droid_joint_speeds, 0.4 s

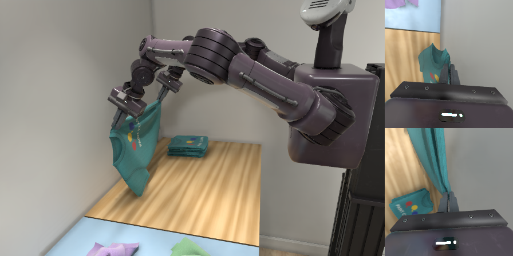R joints 119 29 -112 68 -64 8 36, 721 -204 342, 55 5 -84, 83 7 55, 3. L joints 125 27 -117 77 -67 5 55, 688 183 342, 54 5 -84, 83 7 55, 4. Torso joints 705. Base. Camera 165 847 610, 33 -88 -34, -94 -34 -3

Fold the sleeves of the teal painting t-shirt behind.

[0.05, -0.03, 0.02, -0.07, -0.02, 0.01, -0.04, 1.00, 0.05, -0.01, 0.02, -0.05, -0.02, 0.00, -0.04, 1.00, 0.001, 0.000, 0.000, 0.000]
